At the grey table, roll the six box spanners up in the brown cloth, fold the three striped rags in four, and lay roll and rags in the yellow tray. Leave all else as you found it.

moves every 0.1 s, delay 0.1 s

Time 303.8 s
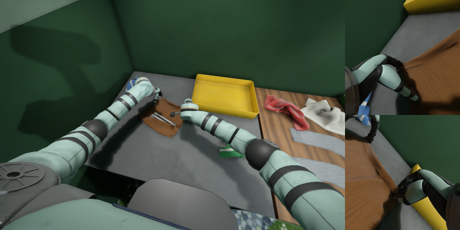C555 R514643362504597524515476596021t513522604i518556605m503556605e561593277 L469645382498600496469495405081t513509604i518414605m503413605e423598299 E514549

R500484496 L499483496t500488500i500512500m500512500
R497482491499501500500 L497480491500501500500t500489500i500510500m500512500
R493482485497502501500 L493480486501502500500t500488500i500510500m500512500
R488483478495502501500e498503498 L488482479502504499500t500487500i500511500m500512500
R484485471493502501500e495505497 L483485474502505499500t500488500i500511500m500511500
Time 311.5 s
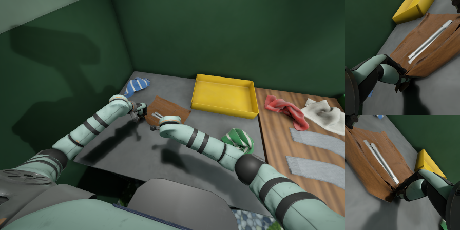C555 R497642329500600500534500594000t512533604i518543606m504532602e554602269 L453642351500600500451500413000t513467605i519458606m503461604e394601274 E514549

R500492497 L502492502
R500492498 L502492502
R499492497 L502492502
R499492496 L502492501
R500493497 L502492501
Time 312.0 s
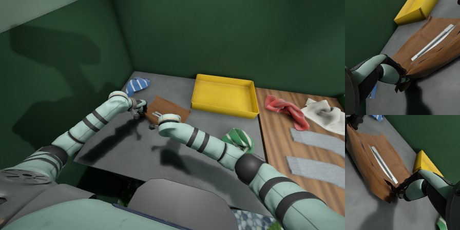C555 R496638328500600500534500594000t512533604i518543606m504532602e554602269 L454638352500600500451500413000t513467605i519458606m503461604e394600276 E514549

R500495498 L502494501
R500496498 L501496500
hold
hold
hold
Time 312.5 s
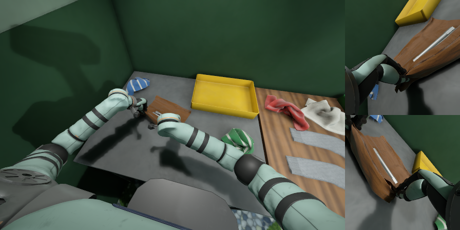C555 R496636327500600500534500594000t512533604i518543606m504532602e553602268 L454636353500600500451500413000t513467605i519458606m503461604e394599278 E514549

hold
hold
L501498499
hold
R501497499
R501496499 L501497500
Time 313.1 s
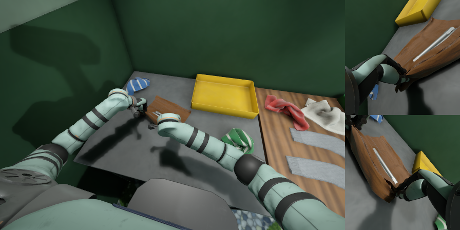C555 R496636327500600500534500594000t512533604i518543606m504532602e553602268 L454636353500600500451500413000t513467605i519458606m503461604e394599278 E514549

R501495499 L502496501
R502494499 L502495501
R502493499 L502495501
R502493499 L503495501
R501493499 L503495501
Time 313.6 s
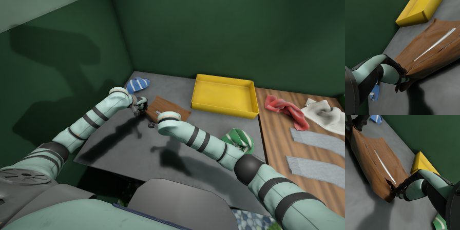C555 R497634327500600500534500594000t512533604i518543606m504532602e553602268 L455635354500600500451500413000t513467605i519458606m503461604e395599279 E514549

R501493499 L502495501
R502493499 L502495501
R502494499 L502495502
R502495500 L503495502
R502495501 L503496502
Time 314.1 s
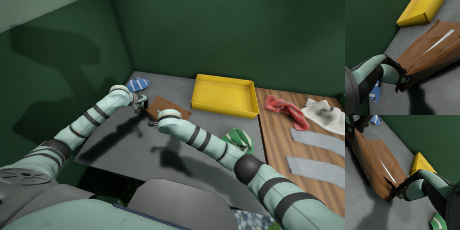C555 R497631328500600500534500594000t512533604i518543606m504532602e553602269 L456633355500600500451500413000t513467605i519458606m503461604e396598281 E514549

R503496501 L503497502
R504497501 L503498502
R504497502 L504498503
R503498502 L504498503
R503498502 L503498503
